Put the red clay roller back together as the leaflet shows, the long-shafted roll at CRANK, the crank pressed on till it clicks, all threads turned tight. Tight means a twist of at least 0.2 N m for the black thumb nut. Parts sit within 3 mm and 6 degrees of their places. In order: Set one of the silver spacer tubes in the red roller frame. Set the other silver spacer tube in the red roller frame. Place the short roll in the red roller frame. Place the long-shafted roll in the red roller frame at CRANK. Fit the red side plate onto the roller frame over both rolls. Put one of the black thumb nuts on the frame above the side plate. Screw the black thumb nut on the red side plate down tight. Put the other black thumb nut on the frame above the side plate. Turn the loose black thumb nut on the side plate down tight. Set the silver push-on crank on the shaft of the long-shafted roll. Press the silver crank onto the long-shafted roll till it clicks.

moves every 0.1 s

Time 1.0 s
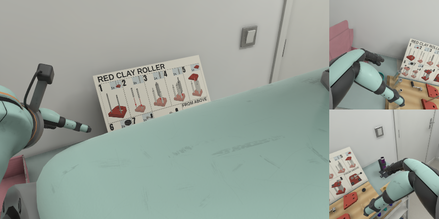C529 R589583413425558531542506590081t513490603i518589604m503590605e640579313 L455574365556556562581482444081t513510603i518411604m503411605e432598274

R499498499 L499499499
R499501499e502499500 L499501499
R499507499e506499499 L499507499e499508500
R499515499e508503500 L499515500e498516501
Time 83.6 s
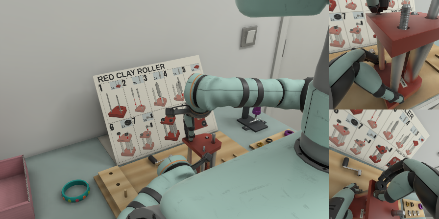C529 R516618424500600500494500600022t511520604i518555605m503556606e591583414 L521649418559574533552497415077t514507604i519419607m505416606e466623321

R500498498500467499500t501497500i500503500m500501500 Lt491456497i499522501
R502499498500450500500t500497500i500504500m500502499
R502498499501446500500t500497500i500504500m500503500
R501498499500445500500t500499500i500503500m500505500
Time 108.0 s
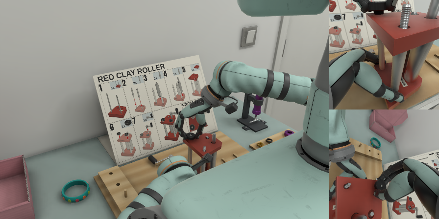C529 R517618423501600500402501521020t511523604i518555605m504556606e611584409 L521649418559574534552498415076t514506604i519419607m505416607e466623321

R500499499501554500500i499493498m500495498 Lt492453496
R499499499501554500500t503511498i499492498
R499499500501554500500m500494498
R499499500501554500500t502508498i499494498m500496498
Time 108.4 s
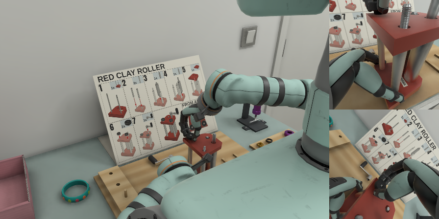C529 R517618423500600499450501586019t513523605i518555605m503556605e605583411 L521649418559574534552498414076t514506604i519419607m505416607e466623321

R500499499501554500500t500503500i500498500m500499500
R500499499501547499500t499500500i500501500m500501500
R499498499501508499500t499498500i500501500m500502500
R500499499500467499500i500502500m500502500e524519490
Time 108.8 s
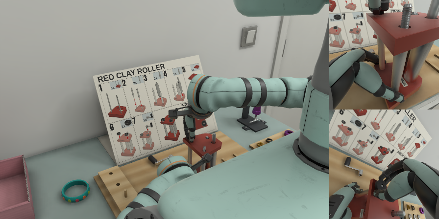C529 R516618423500600499481501598023t511522605i518557606m503558606e593582414 L521649418559573534552498414076t514506604i519419607m505416607e466623321

R502499499500450499500t500497500i500502500m500502500
R502499499501446500500t500496500i500504500m500504500
R500498499500445500500t501496500
R499498500500445500500
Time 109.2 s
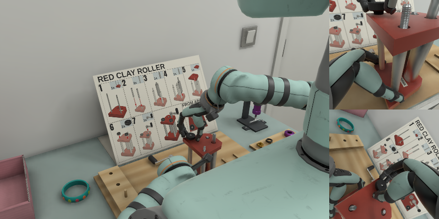C529 R517618423502600500415502553031t512518605i518561606m503562606e608585409 L521649418559574533552498414076t514506604i519419607m505416607e466623321

R500498500500446501500
R500499500499447501500t501504500i500496500m501496500e499502500
R500499500499447501500t501506500i500494500m501494500 Lt493453495m500516499
R499498500499453501500t500506500
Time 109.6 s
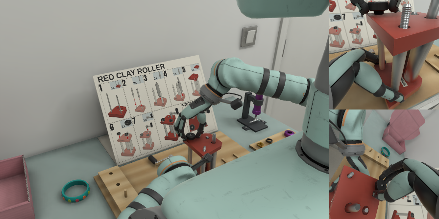C529 R517618423501600501403501476024t513521605i518557606m504558606e608585409 L521649418559574533552498414076t514506604i519419607m505416607e466623321

R499497499499491501500t500505500i500494500m500494500
R499498499500532500500t499500500i500498500m500494500e514498495
R500499498500550499500t500501499i499498499m500499499
R500499498500554500500t501506499i499496499m500498499
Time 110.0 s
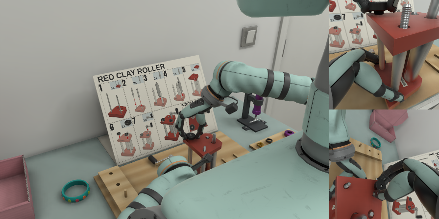C529 R517618423501600500402501521022t512521605i518556606m504556606e611584409 L521649418559574534552498414076t514506604i519418607m505416607e466623321

R499499499500554500500t502510497i499493498m500497498e496500502
R499499500500554500500t502512497i499491498m500494498
R499499500501555500500
R500498499501555500500t501508498i500494498m500496498
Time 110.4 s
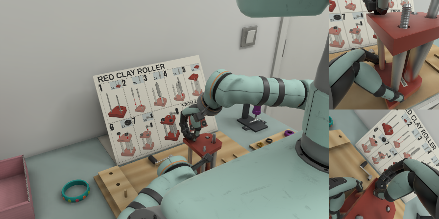C529 R517618423500600499450501586019t513523604i518555606m503556606e605584411 L521649418559574533552498414076t514506604i519418607m505416607e466623321

R500498499501554499500t500502500i500498500m500499500
R499498500501546499500t499499500i500501500m500501500
R499498499501508499500t499498500i500501500m500502500
R500499498500467499500t500498500i500502500m500502500
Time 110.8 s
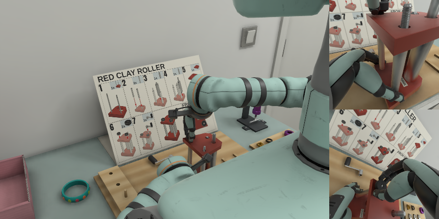C529 R516618423500600499481501598023t512522604i518557606m503558606e593581414 L521649418559573533552498414076t515506604i519418607m505416607e466623321

R502499499500450499500t500497500i500502500m500502500
R502498500501446500500t500496500i500505500m500504500
R500498499500445500500m500503500e532503488
R499499499500445500500
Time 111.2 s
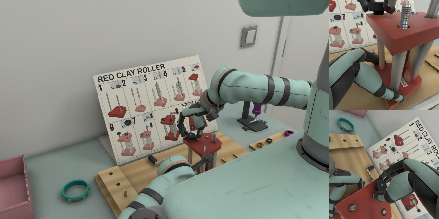C529 R517618423502600500415502553031t512518604i518561606m503562606e608585410 L521649418559574533552498414076t514506604i519418607m505416607e466623321

R500499500500446501500
R500498500499446501500t501504500i500495499m500496499
R500498501499447501500t501506500i500493499m500494499e485503505
R499498500499450501500
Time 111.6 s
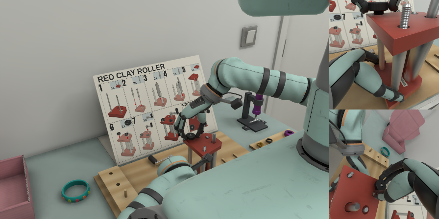C529 R517618423501600501403501475023t513522604i518557605m503558605e608585409 L521649418559574533552498414076t514506604i519418607m505416607e466623321

R499498499499468501500t500504500i499495500m500495500
R499498498499489500500t499499500i499501500m500496500
Rm500495500
R499498499t499504499i500498500m500500499
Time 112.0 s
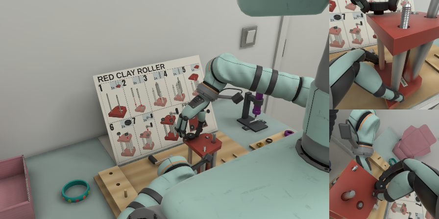C529 R517618423500600500410500457022t513521605i517557605m503554606e604585411 L521649418559574534552498414076t514506604i519418607m505416607e466623321

R499498499500504500500t500508498i500495499m500500499
R499499499500523499500t500507498i500496499
R499499499500543499500t500507499m500499500e520497494
R499499499501552500500t500507499i500497500m500498500
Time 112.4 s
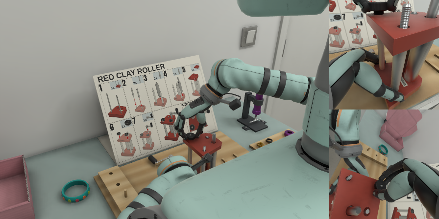C529 R517618423502600500400502501020t513523604i518555605m503556605e609584410 L521649418559574534552498414076t514506604i519418607m505416607e466623321

R499499499501553501500t501508498i500496499
R499499499500553501500t502509498i500495499m500497499e496502501 Lt494454496m499517499
R499499499500554500500t502510497i499494498m500496498
R499499500500555500500i499493498
